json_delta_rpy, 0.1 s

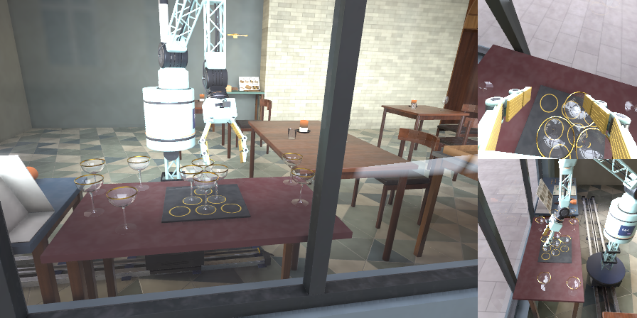R 238 -716 975, 7 -46 -88, -99 -16 1, 130. Base. Camera 90 -1791 1340, 17 93 -31, 98 -17 3

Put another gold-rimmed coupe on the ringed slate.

{"arm": {"position": {"x": 23.4, "y": 2.3, "z": 2.0}, "rotation": {"roll": 0.0, "pitch": -0.3, "yaw": 2.2}}}
